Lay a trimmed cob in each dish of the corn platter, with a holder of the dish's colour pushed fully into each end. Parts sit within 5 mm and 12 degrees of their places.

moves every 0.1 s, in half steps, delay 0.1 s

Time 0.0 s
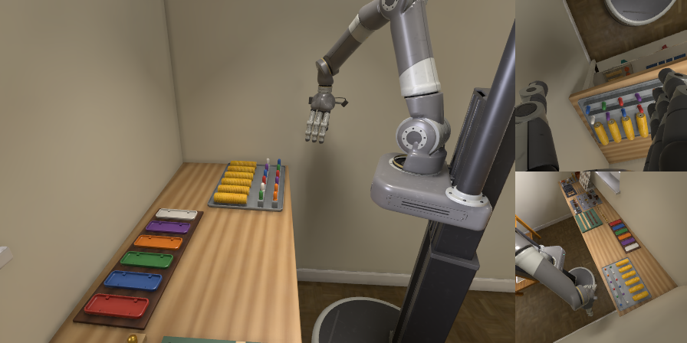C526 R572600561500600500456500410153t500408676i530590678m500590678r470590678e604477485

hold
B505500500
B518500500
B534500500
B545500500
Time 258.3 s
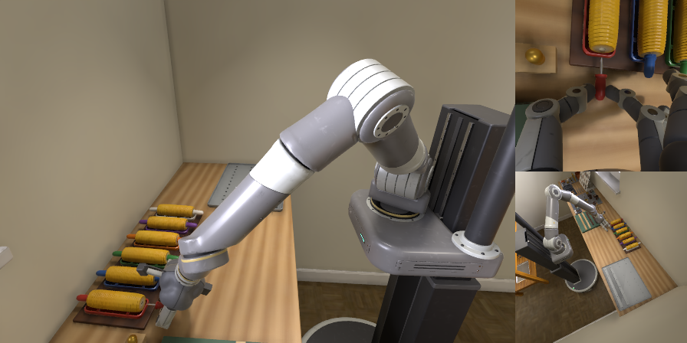C526 R446655375455586526509476597011t500480675i530595676m500515678r470603673e546524361

R486500502
R482500502500500500500
R480500504t500510496i500499500m500487495
R480500504
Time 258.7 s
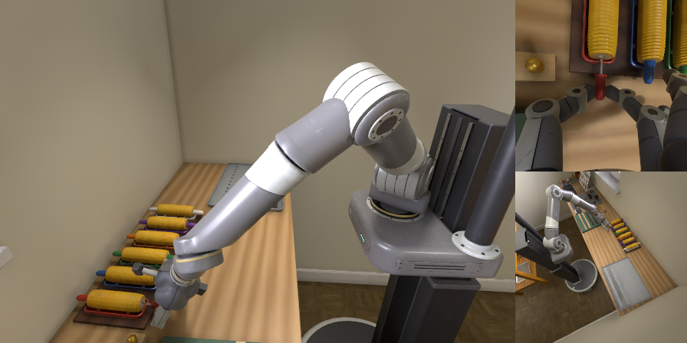C526 R443655375455585526510476597011t500480675i530595676m500515678r470603673e544525361

R480500504
R480498502
R482500504
R486500502
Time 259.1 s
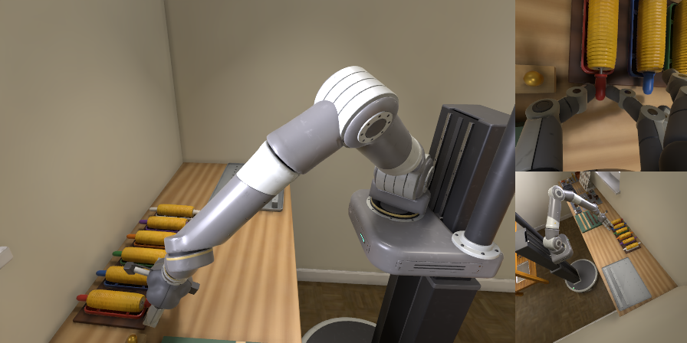C526 R438655376455586526510476597011t500481675i530594676m500515678r470603673e541527362

R492500502
R496500502
R496500500
R498500500
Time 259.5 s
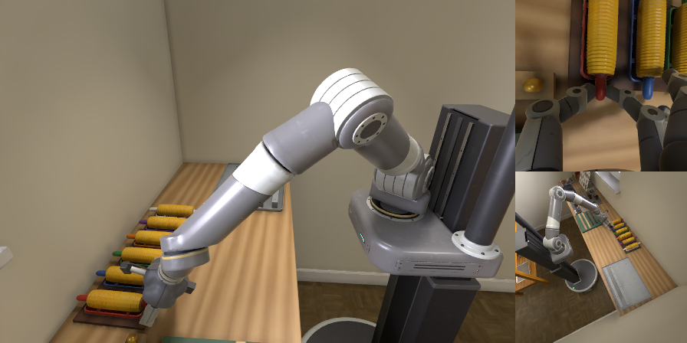C526 R437655376455586526510476597011t500481675i530594676m500515678r470603673e539528363

hold
hold
Rt500505499m500493498r500502499
R498502500t500501500m500499500r500501500
Rt500498500m500501500
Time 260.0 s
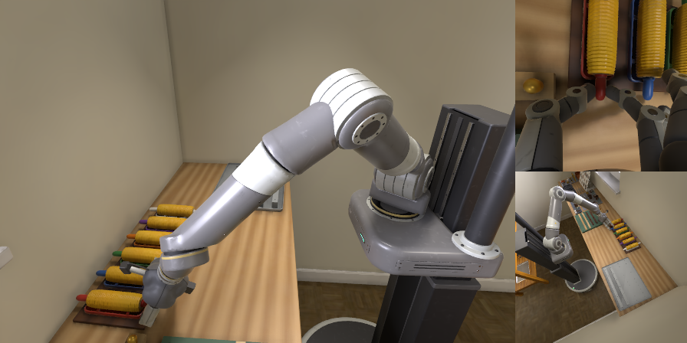C526 R436655376455586526510476597012t500480676i530594676m500515678r470603673e539528363

Rt500497500m500502500
Rt500496499m500503499r500499501
Rt500494500i500509496m500507500r500506497
Rt500496500i500516491r500513491
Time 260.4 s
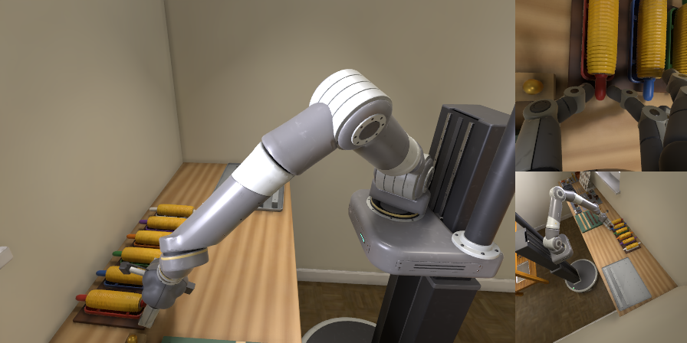C526 R436655376455586526510476597018t500477675i530595676m500518678r470604673e539528363

Ri500517491m500504500r500514490
Ri500516490r500508494
R502500500i500513491r500505496
Ri500510492r500506495
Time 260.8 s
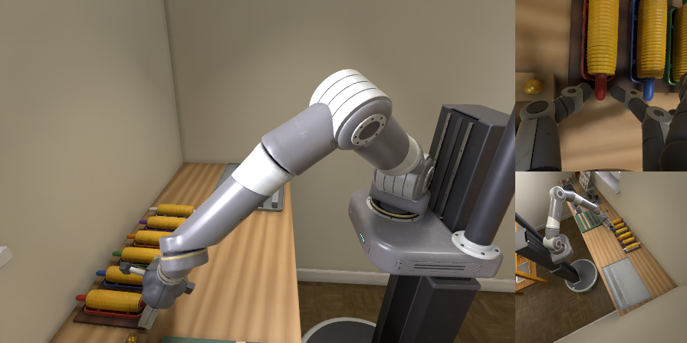C526 R436655376455586526510476597027t500474676i530615665m500524678r470617664e539528363

Ri500507494r500507494
Rr500506495
hold
R502494500
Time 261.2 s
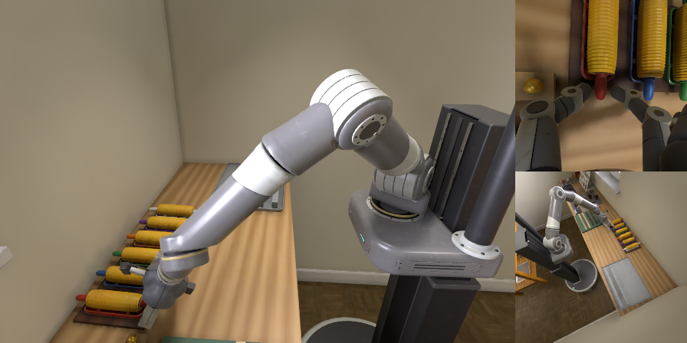C526 R436655376455586526510476597027t500474676i530624658m500524678r470624658e539528363

R504488500
R506476498
R508462494
R506444504t500491500m500509500
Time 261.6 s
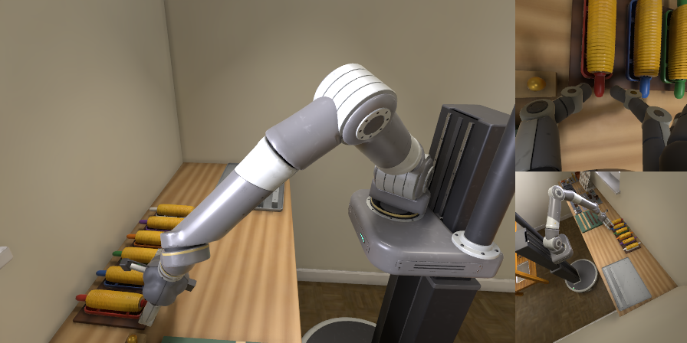C526 R437651375455585526510476597027t500474676i530624657m500524678r470624657e541526364

R500424522t500483500m500517500
R483416542t500480500m500520500
R471422557
R459436565
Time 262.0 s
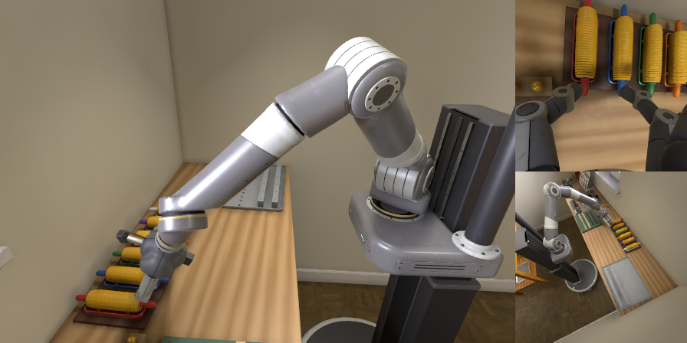C526 R436635381455585526510476597060t500458676i530624657m500541678r470625657e545517370

R449444569
R441456567
R431470561e457510549
R435488545
